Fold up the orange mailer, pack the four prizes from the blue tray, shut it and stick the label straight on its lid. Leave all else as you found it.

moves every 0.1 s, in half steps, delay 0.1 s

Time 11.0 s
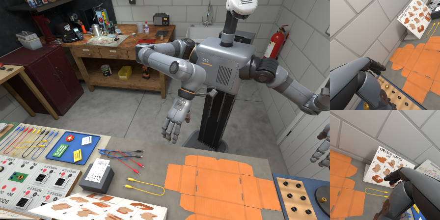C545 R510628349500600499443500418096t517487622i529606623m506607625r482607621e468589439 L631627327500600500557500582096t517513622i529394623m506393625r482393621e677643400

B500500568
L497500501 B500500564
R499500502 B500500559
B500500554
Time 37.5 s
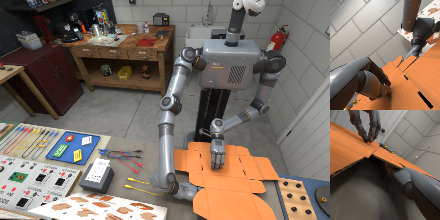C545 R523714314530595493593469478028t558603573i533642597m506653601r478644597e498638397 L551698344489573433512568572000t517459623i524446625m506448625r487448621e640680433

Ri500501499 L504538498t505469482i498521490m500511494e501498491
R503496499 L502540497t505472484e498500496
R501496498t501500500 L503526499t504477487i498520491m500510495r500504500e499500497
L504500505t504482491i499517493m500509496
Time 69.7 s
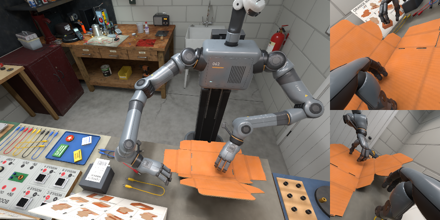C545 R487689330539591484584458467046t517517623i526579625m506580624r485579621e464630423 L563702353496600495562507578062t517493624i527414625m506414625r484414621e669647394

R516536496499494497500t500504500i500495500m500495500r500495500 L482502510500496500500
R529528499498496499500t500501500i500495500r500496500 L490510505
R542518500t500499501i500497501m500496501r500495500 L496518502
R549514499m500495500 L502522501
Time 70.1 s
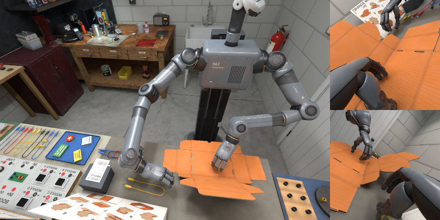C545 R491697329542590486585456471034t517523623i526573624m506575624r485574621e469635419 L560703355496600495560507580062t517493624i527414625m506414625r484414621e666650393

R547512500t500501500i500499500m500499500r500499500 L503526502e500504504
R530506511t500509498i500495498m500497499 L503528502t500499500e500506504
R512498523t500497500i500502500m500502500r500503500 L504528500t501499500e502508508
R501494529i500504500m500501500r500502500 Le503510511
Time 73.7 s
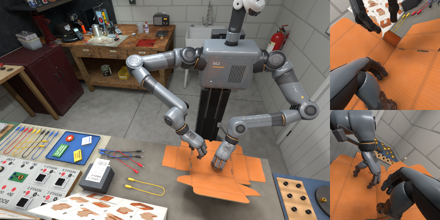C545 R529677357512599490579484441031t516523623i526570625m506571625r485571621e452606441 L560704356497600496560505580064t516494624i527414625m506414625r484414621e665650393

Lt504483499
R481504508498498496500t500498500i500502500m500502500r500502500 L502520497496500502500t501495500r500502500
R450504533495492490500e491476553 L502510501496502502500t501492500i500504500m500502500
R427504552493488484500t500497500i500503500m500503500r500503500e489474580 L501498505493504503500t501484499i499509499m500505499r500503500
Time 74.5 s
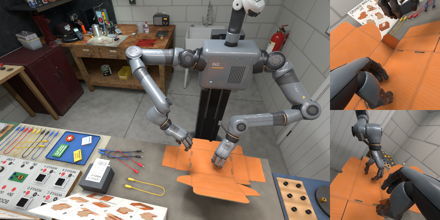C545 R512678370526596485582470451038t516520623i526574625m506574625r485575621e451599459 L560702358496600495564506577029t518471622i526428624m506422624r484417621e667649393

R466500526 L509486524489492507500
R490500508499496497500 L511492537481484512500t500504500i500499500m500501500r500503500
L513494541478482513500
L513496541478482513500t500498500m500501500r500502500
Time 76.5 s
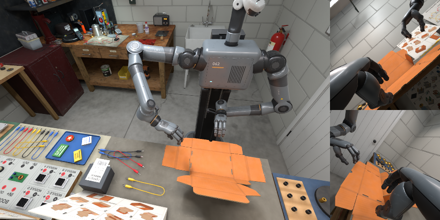C545 R504678376533593483583463458041t516517623i526575625m506576625r485576621e451596464 L568700397484562423522578558031t517476623i526430624m506427624r485428621e666671428

hold
hold
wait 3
L500512500486500501500
R499500502 L499522497472500504500
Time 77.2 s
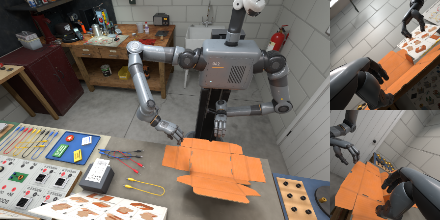C545 R504678376533593483583463458041t516517623i526575625m506576625r485576621e451596464 L568700397484562423522578558034t517478623i526428624m506428624r485428621e666671428

L498526496468500506500
L499526495467500508500
L500526496465500507500
L498524492469498505500
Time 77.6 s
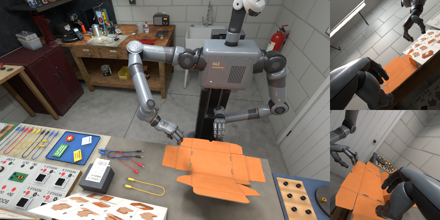C545 R504678376533593483583463458041t516517623i526575625m506576625r485576621e451595464 L567705396482542411518590539034t517478623i526428624m506428624r485428621e660673427

L495516474482498503500
L492508455
L492506448497500501500
R501500498 L492504451
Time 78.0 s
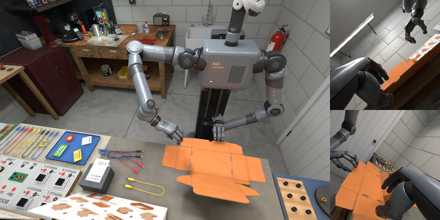C545 R504678377533593483583463458041t516517623i526575625m506576625r485576621e451595464 L566708390482527405515596524034t517478623i526428624m506428624r485428621e655675425

L494502471
hold
hold
Lt500498500i500502500m500502500r500503500
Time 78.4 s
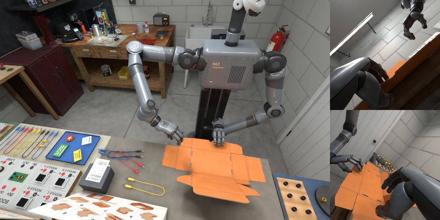C545 R504678376533593483583463458041t516517623i526575625m506576625r485576621e451596464 L565708383482526405515596523034t517478623i526428624m506428624r485428621e653675423

Lt500496500i500504500m500504500r500505500
Lm500505500
Lt500496500i500504500m500505500r500505500
Li500504500m500505500r500505500
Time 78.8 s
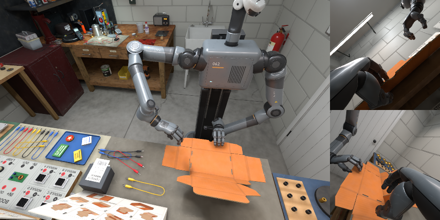C545 R504678376533593483583463458041t516517623i526575625m506576625r485576621e451596464 L565708384482526405515596523027t517475623i525432624m506431624r486432621e653675423

Lt500497500i500504500m500505500r500505500
Lt500497500i500504500m500505500r500505500
Lt500497500i500504500m500505500r500505500
Lt500497500i500504500m500505500r500505500
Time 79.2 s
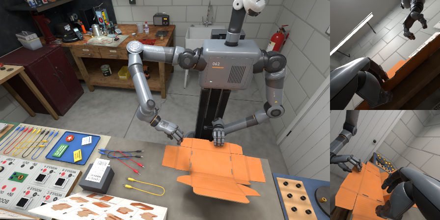C545 R504678376533593483583463458041t516517623i526575625m506576625r485576621e451596464 L565708384482526405515596523019t517472623i525436624m506438624r486438621e653675423

Lt500496500i500504500m500505500r500505500
Lt500496500i500504500m500505500r500505500
Lt500496500i500505500m500505500r500505500
Lt500496500i500505500m500505500r500504500
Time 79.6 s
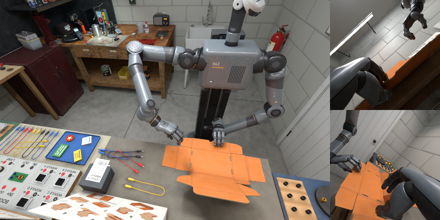C545 R504678376533593483583463458041t516517623i526575625m506576625r485576621e451596464 L565708384482526405515596523009t517468623i525441625m506444625r487444621e653675423

Lt500496500i500505500r500503500
Lt500496500i500505500m500500499
Lt499500500i500501500m500501500r500502500
Lt501487496i499507497m500505498r500504500
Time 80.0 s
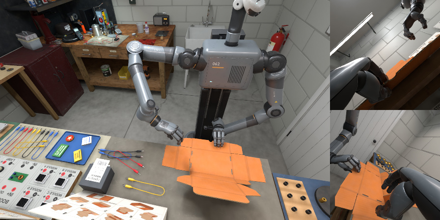C545 R504678376533593483583463458041t516517623i526575625m506576625r485576621e451596464 L565708384482526405515596523002t517464624i524446625m506447625r487448621e653675423

Lt503474488i499515492m500509496
Lt505465482i498520489m500511494
Lt505467483r501507497
L500500500i498520490m500512494
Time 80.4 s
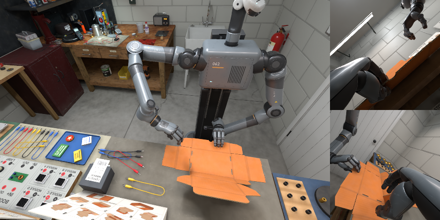C545 R504678376533593483583463458041t516517623i526575625m506576625r485576621e451596464 L565708384482526405515596523000t517462623i524447624m506448624r487450622e653675423

hold
hold
L511498478507498500500
L519494460515496498500
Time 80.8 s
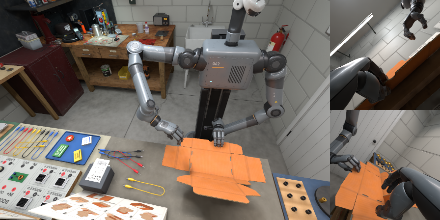C545 R504678376533593483583463458041t516517623i526575625m506576625r485576621e451596464 L565708383482525405515596523000t517462623i524447624m506448624r487451622e653675423

L517490468524496496500
L507488485533498496500e534486495
L500486496536498494500
R500500500 L499486497536498494500
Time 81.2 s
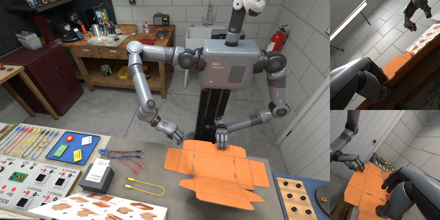C545 R504678376533593483583463458041t516517623i526575625m506576625r485576621e451596464 L568707378485541410517591539000t517462623i524447624m506448625r487451622e660672421

L500488496535500496500
L500488493535500496500
R500500500 L500490493535500496500t506467483i498519491r501508496
L500490493535500496500
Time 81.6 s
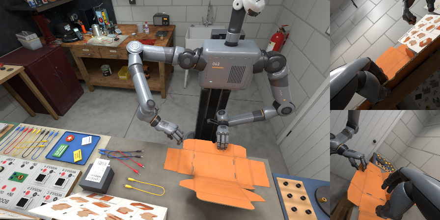C545 R504678376533593483583463458041t516517623i526575625m506576625r485576621e451596464 L568704377488563423521577560000t517462623i524447624m506448625r487451622e665670422

L498490492535500496500e510494499
L498492492535500496500e505496496
L499494490534500495500e502498497
L499496490534498495500e498500496
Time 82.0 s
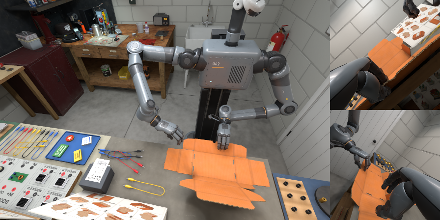C545 R504678376533593483583463458041t516517623i526575625m506576625r485576621e451596464 L568702376490580440523560576000t517462623i524447624m506448625r487451622e668668422

L499496490534498495500
L500498488534498495500
L500498488535500496500
L500500488536500494500
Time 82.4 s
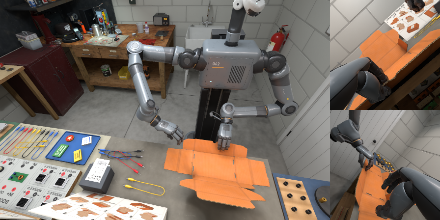C545 R504678376533593483583463458041t516517623i526575625m506576625r485576621e451596464 L567700374493591459525541588000t517462623i524447624m506448625r487451622e667668421

L500502488534498495500
L500506488532498494500
L498508487532498494500
L498508487532498494500e480500479
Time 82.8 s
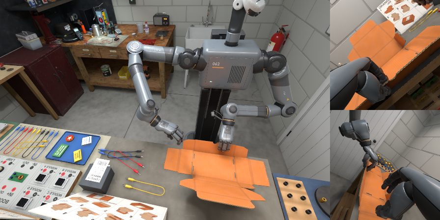C545 R504678376533593483583463458041t516517623i526575625m506576625r485576621e451596464 L567699372497598481527520594000t517462623i524447624m506448625r487451621e664669418

L500510488533498496500e481498477
L500512488533498496500e481502481
L498514487532498494500e477502484
L499518486530498493500e475502483
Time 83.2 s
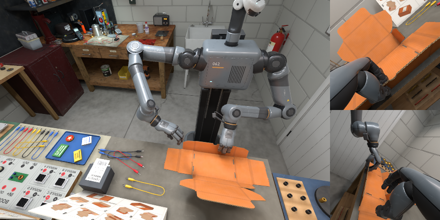C545 R504678376533593483583463458041t516517623i526575625m506576625r485576621e451596464 L566698370499600501527499596000t517462623i524447624m506448624r487451621e660669413

L499522486529498494500
L499524486529498494500
L501522491521498496500m500510495r500505498
hold
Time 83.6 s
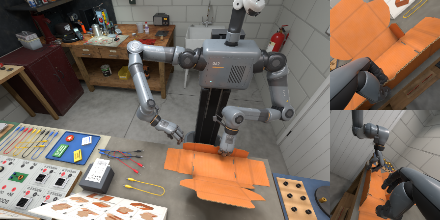C545 R504678377533593483583463458041t516517623i526575625m506576625r485576621e451596464 L566698367503598519527480594000t517463623i524449624m506449624r487452621e655668409

hold
L503522502
R503500499501500498500
R523502505498492492500
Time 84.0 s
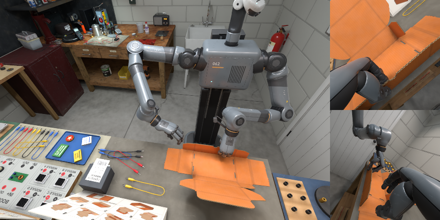C545 R504678377533593483583463458041t516517623i526575625m506576625r485576621e451596464 L566698367503597522527478594000t517463623i524449624m506450624r487452621e654668408

R543508514494486487500
R537516532496488491500e498520511
R519522546499494497500e501508522
R511526556500496500500e503492525
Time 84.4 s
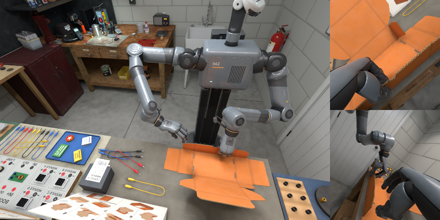C545 R510680381540590483583457465041t516517623i526575625m506576625r485576621e451599465 L566698366503597522527478594000t517463623i524449624m506450624r487452621e654668408

R510530553500496500500e503498523
R509542536500496500500e499530521
R507552516e497562521
R506558506e501578526
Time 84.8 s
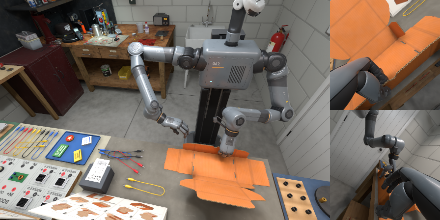C545 R513687392540590484584456468041t516517623i526575625m506576625r485576621e451601470 L566698367503597522527478594000t517463623i524449624m506450624r487452621e654668408

R502556497e506580518
R491538457e508582495
R483518415e507574462
R495506404e506560443
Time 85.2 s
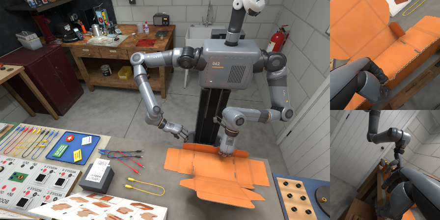C545 R513698389541590484584456468041t516517623i526575625m506576625r485576621e452619473 L566698367503597522527478594000t517463623i524449624m506450624r487452621e654668408

R515502413e507546441
R534500432500500500500e509538450
R544500450e509526459
R548500466500498500500e508518463
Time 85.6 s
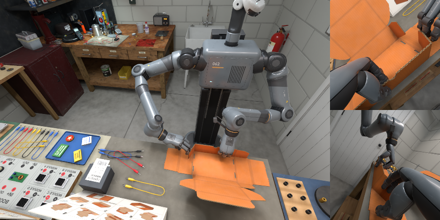C545 R515698371541590485584456468041t516517623i526575625m506575624r485576621e454630461 L566698366503597523527478594000t517463623i524449624m506450624r487452621e654668408

R550498479501494503500
R551496489503488511500m500501500
R549494492505488519500i500502500
R538494495504494516500
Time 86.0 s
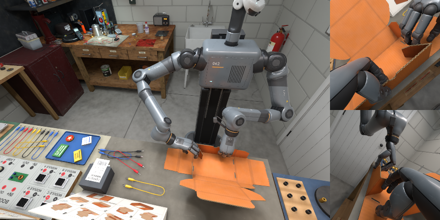C545 R526698366539591488587459472041t516517623i526574625m506576624r485576621e455633453 L566698366503597522527478594000t517463623i524449624m506450624r487452621e654668408

R529496499502498508500i500502500
R523498500501500505500i500502500
R522494499
R508472495
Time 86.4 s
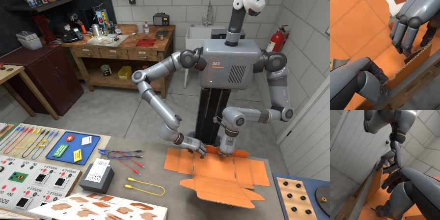C545 R533697366531595491591468474042t516517623i526576625m506576624r485576621e455631447 L566698366503597522527478594000t517463623i524449624m506450624r487452621e654668408

R492448493499504497500
R484434492e485460514
R485438493500504496500e487460511
R490462494i500499500
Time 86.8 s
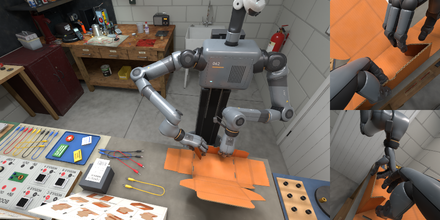C545 R532687365531594490590467472043t516517623i526577625m506576624r485576621e454626448 L566698366503597522527478594000t517463623i524449624m506450624r487452621e654668408

hold
R499502497500500500500
hold
hold
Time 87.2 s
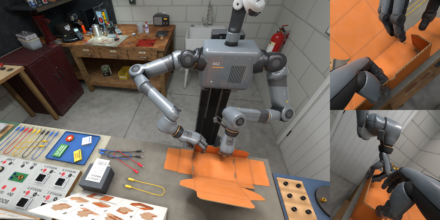C545 R531682365532594490589466471042t516517623i526576625m506576624r485576621e453623449 L566698366503597522527478594000t517463623i524449624m506450624r487452621e654668408

hold
hold
R499502495
hold
hold
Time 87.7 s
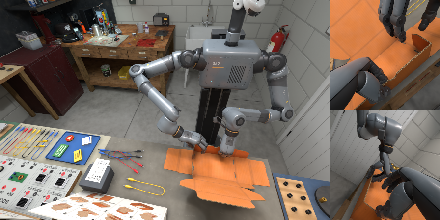C545 R531682365532594489589466471042t516517623i526576625m506576624r485576621e453623449 L566698366503597522527478594000t517463623i524449624m506450624r487452621e654668408

R499502497
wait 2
R457490505497508493500 L503514502
R415478509494514487500 L503506502
R398472513495516485500 L503498502
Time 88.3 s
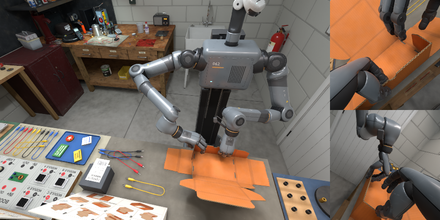C545 R528681365534593488588464469042t516517623i526576625m506576624r485576621e452622452 L566698366503597523527477594000t517463623i524449624m506450624r487452621e654668408

R402476516496516484500 L502490501
R421494518494516482500e502500559 L499482486501496498500
R441516520490514482500e510540560 L496480472
R447530522490514482500e519568561 L492480467500494500500
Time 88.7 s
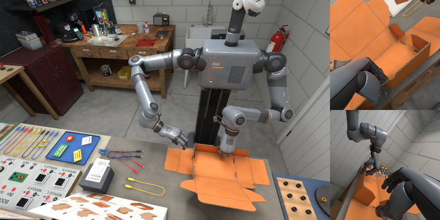C545 R508677368543588479579452461042t516517623i526576625m506576624r485576621e451617466 L566696366504597523526476594000t517463623i524449624m506450624r487452621e653668407

R449534523491514480500e528578561 L491478469500494500500
R464540525491514483500e534576556 L494476480
R484546523492514486500e538572549 L497476493
R494548522491514488500e538562542 L500476500
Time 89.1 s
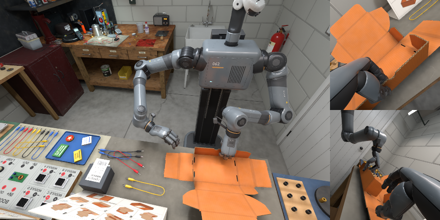C545 R498684373551579467567439458042t516517623i526576625m506576624r485576621e457632479 L564691360503597524523476594000t517463623i524448624m506450624r487453621e649666403

R498546520491512488500e540558534 L502476501
R495548509493512489500e543560521 L502486501
R494544494495510492500e536552503 L500496500
R498528468e514534476 Lt505466483i498519490
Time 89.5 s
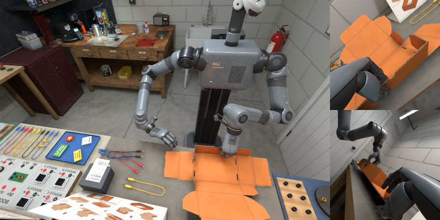C545 R497694376555572457557431456042t516517623i526576625m506576624r485576621e466646486 L564686360503597523523477595000t517463623i524448624m506450624r487453621e648666402

R498510445e498522452
R497502435e496516441
R497502440e496512444
R498502464e497508466
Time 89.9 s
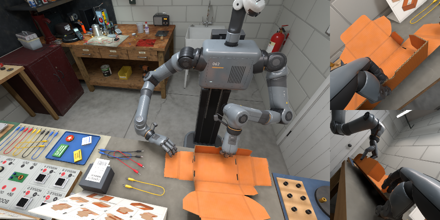C545 R496697366555571456555429455042t516517623i526576625m506576624r485576621e467652477 L564686360503597523523477595000t517463623i524448624m506450624r487453621e648666402

R497500489e499502490
hold
hold
hold
